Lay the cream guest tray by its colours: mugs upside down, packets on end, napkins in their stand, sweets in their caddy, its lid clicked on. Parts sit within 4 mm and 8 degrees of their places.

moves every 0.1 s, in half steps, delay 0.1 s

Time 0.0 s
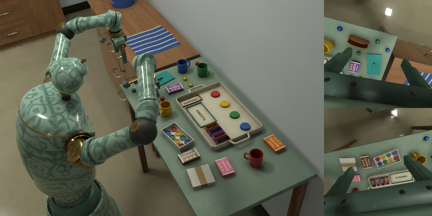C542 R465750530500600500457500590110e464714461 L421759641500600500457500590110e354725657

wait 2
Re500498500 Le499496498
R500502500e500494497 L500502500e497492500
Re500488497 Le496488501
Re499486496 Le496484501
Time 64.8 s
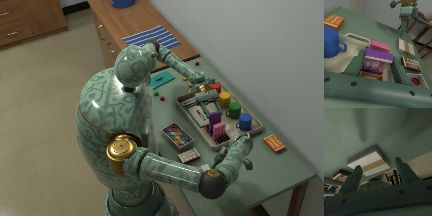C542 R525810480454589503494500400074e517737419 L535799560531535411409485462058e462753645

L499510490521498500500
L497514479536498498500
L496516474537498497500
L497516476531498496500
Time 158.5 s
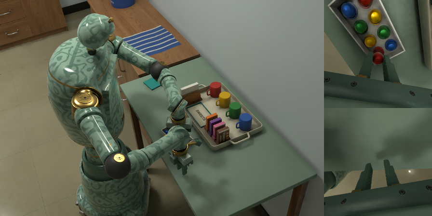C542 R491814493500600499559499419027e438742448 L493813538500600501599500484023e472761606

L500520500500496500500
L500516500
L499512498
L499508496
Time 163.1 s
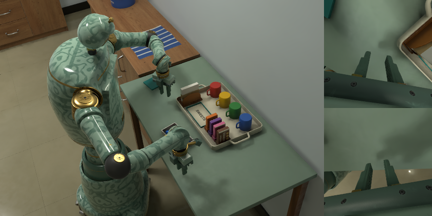C542 R491814493500600499559499419027e438742448 L475808620501600500581500442034e455764689

L472508626503526500500
L472510623501526502500
L475510617500526500500
R499500498 L475512612502526499500
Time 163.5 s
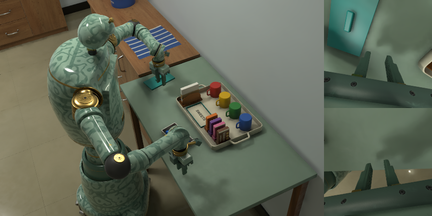C542 R491814493500600499559499419027e438742448 L469810647499600501569501428034e431753708

L481512588502520499500
L488512559500512500500
L495508528
hold
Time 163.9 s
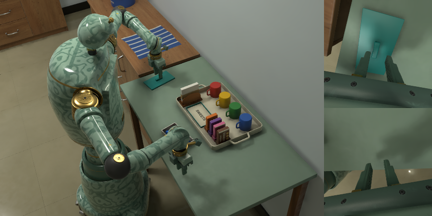C542 R491814493500600499559499419027e438742448 L465812666500600501558501419034e416736714

hold
L499498498
hold
hold
L499508498
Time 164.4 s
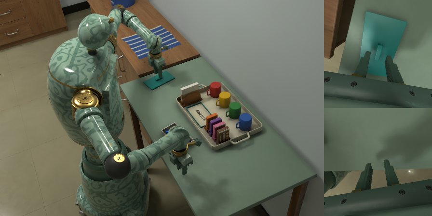C542 R491814493500600499559499419027e438742448 L465813667500600501558501419034e416735714

L499518498
L499524498
L499524498
L499522498
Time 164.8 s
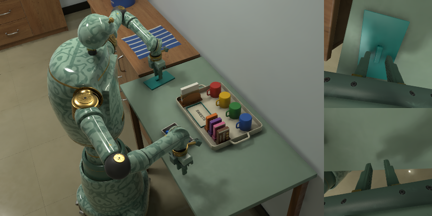C542 R491814493500600499559499419027e438742448 L465817667500600501558501419034e416737714

L498518501
L498512501
L500506500
L500502500
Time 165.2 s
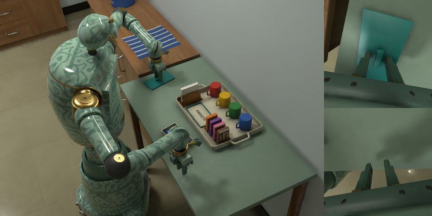C542 R491814493500600499559499419027e438742448 L465820667500600501558501419034e417739714

hold
hold
L500500500500500500466
hold
hold
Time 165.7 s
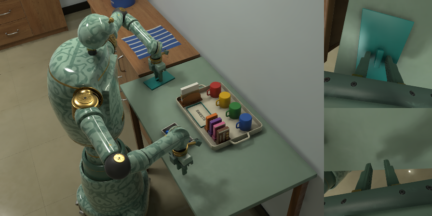C542 R491814493500600499559499419027e438742448 L465821667500600501558501419020e417740714

hold
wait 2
L503478500
L510452496500502500500
L530426482500508494500
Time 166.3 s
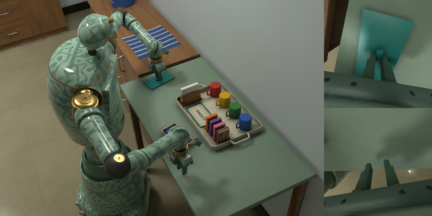C542 R491814493500600499559499419027e438743448 L465819667500600501558501419013e417739714

L548410464501516489500
L559410443501526483500
L562420425504536478500
L560432410507542475500
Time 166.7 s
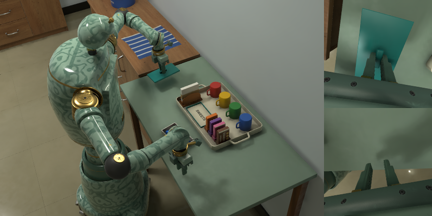C542 R491814493500600499559499419027e438742448 L474801659508600501548497412013e422742713

L558440399507546475500e607552446
L555450393510546478500
L551456389511544480500
L546466385512542484500
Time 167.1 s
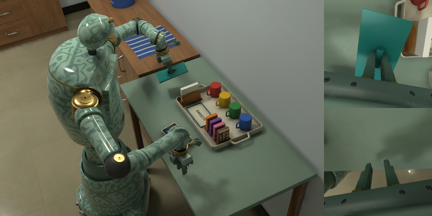C542 R491814493500600499559499419027e438742448 L487788639525597502517497401013e444753702

L543472382512542489500
L539480381513542494500
L534488380513542497500e577502385
L529496379513542502500e563502381
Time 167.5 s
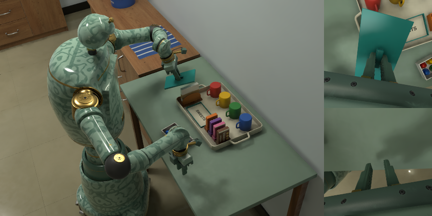C542 R491814493500600499559499419027e438742448 L497782614533594502485507401013e467753680

L525506377512542508500e550496384
L520516377513546512500
L512528380512548516500e522514382
L506544386508550522500e508526387
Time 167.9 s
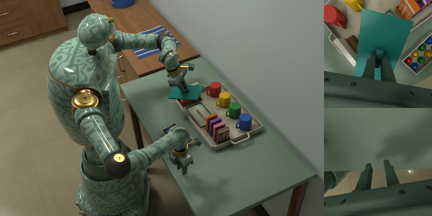C542 R491814493500600499559499419027e438742448 L503783587528596503454516413013e479753654

L497558394507548526500e493542392
L486576408504542523500
L478588426502532517500
L475584453499520511500
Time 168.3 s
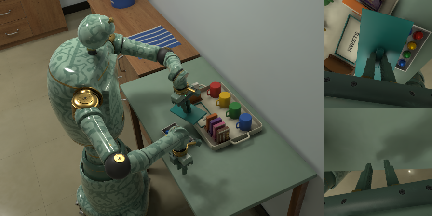C542 R491815493500600499559499419027e438742448 L503795564512599503425511435013e478760630

L477568477
L485540492498502501500
hold
L497502503
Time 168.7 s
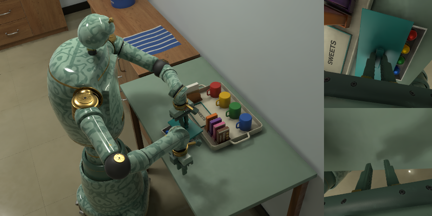C542 R491814493500600499559499419027e438742448 L498809557508600502419507442013e473770623

hold
L496500498
L480496486
L462492475
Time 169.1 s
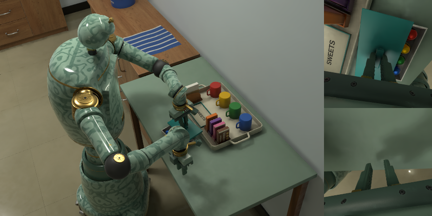C542 R491814493500600499559499419027e438742448 L498810557507600502419507442013e473770623

L451490468
L454494471e493500477
L470502484
L488508495
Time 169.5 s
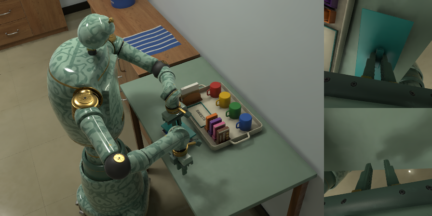C542 R491814493500600499559499419027e438742448 L489808551508600502419508442013e472769619

L497514500
L500516500
L500514500
L500512500
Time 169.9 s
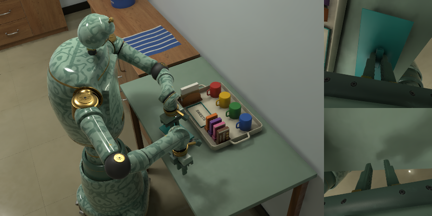C542 R491815493500600499559499419027e438742448 L488811551507600502419507442013e471772619

L503508500
L506504500
L506502500
L504502499500500503500
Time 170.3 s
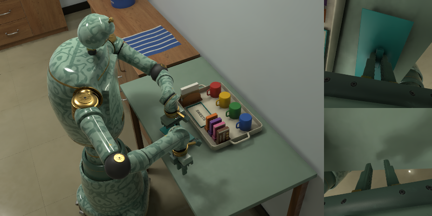C542 R491814493500600499559499419027e438742448 L488813551507600502419507442013e470773619

L502506499500500506500
L500508500499500508500
L498508501499500508500
L497508500498500507500
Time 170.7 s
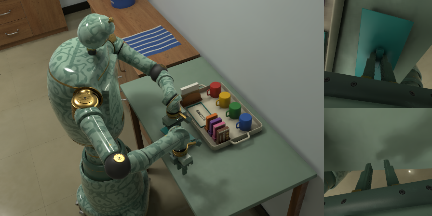C542 R491814493500600499559499419027e438742448 L489815550503600502418504442013e469773618

L497506500
hold
hold
L498514501
L498520501
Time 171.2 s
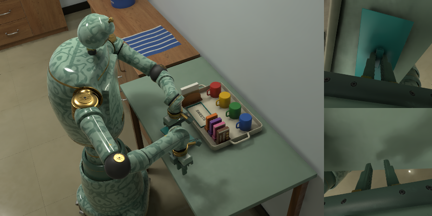C542 R491814493500600499559499419027e438742448 L489815550500600501418501442013e469773618

L498524501
L498526501
hold
hold
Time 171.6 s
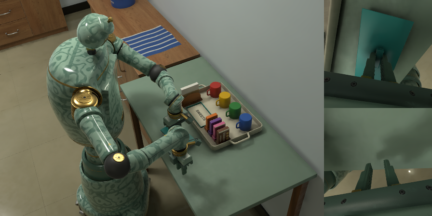C542 R491814493500600499559499419027e438742448 L489815550500600501418501442013e469774618

L498516501
L498504501
L498496501
L498490501
hold
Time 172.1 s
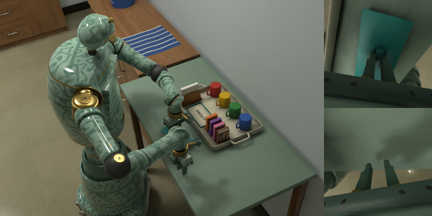C542 R491815493500600499559499419027e438742448 L489815550500600501418501442013e469774618

L498494501
hold
hold
L498478501
L501454504
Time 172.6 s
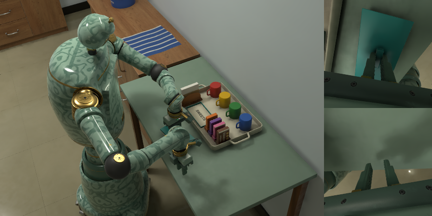C542 R491814493500600499559499419027e438742448 L489814551500600501418501442013e470773618

L511426519501502502500
L521408540501506504500
L537410563500510506500e538440552
L547424581500512506500e532442570
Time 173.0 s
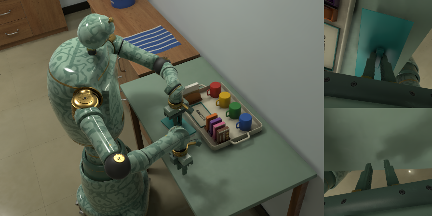C542 R491814493500600499559499419027e438742448 L491800555499600501417500444013e476763622

L554444596500512506500e524448580
L558464603501512507500e512466580
L557496602501512507500e501488574
L552524590500512506500e494504563
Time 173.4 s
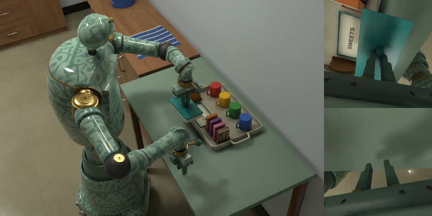C542 R491814493500600499559499419027e438742448 L503788574495600501413496452013e481753638

L536540562501508504500e489522539
L516542534501504502500
L505526512502502499500
hold
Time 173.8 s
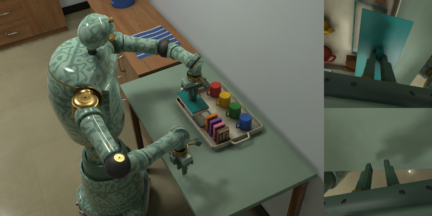C542 R491814493500600499559499419027e438742448 L510795588491600502410493457013e479757647

hold
L517514498
L536530498499500498500
L540538497
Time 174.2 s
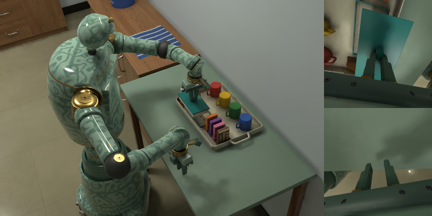C542 R491814493500600499559499419027e438742448 L512797589492600502410494457013e478759646

L538536498499500498500
L523526499
L507518499
L500518500
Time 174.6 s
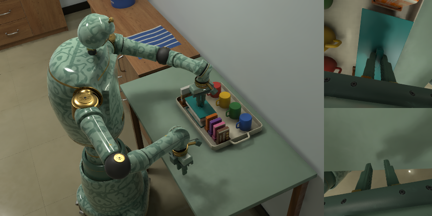C542 R491815493500600499559499419027e438742448 L519805588492600501410493458013e477763641

L498522501
L497520500
L499514498
L500510500
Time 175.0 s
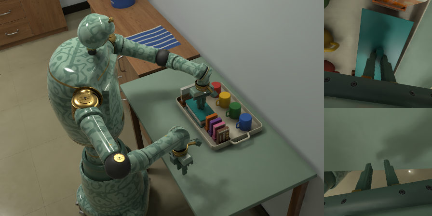C542 R491814493500600499559499419027e438742448 L520809588492600501410493458013e476766640

L502504499
L503500497
L506500498499500498500
L504504499499500493500
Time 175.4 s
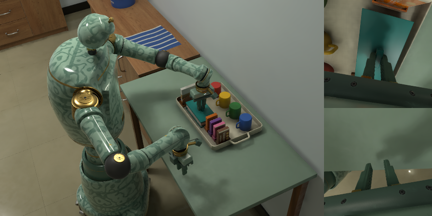C542 R491814493500600499559499419027e438742448 L520811588492600501410493458013e475767639

L499508498498500489500
L496510501498500489500
L496510501499502490500
L496506501
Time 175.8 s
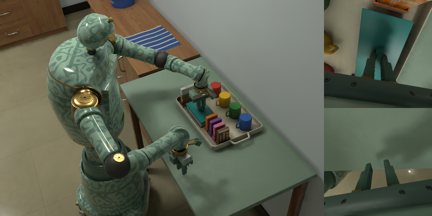C542 R491814493500600499559499419027e438742448 L520813588499600500410499457013e474770641

hold
hold
hold
L500500500500500500515
hold
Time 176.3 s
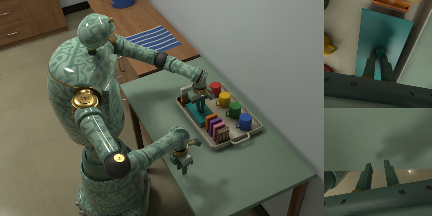C542 R491814493500600499559499419027e438742448 L520814588501600500409501458013e473771642

hold
hold
R498492501500500500540 L498490501
R498478501500500500540 L498472501
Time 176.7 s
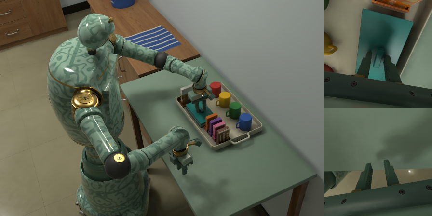C542 R491814493500600499559499419027e438742448 L520814588501600500409501458028e473771642

R498460501500500500532 L498450501
R498444501 L498428501
R499444498 L497430500500500500540
R499458498 L497446500500500500540
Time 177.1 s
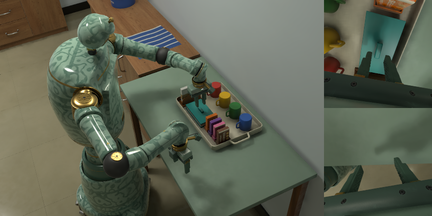C542 R491805493501600499559499419070e437739447 L520802588501600500409501458028e476765644

R498476501 L500470500501500502534
hold
L500496500
hold
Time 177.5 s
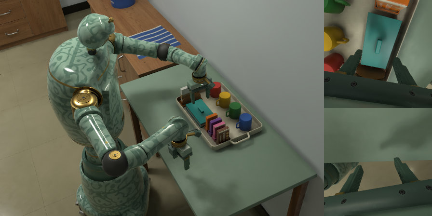C542 R491801493500600499559499419070e437737447 L520796588501600501409501458070e478760644

hold
hold
hold
hold
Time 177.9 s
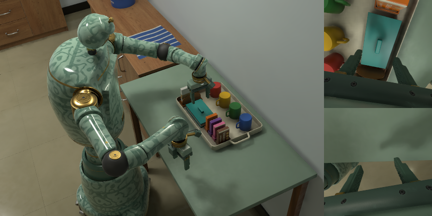C542 R491801493500600499559499419070e437737447 L520796588501600501409501458070e478759644

hold
hold
hold
hold
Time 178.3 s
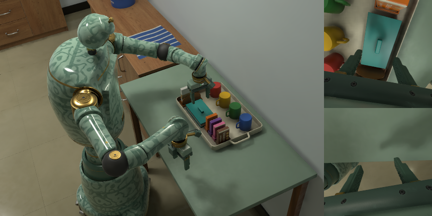C542 R491801493500600499559499419070e437737447 L520796588501600501409501458070e478760644

done
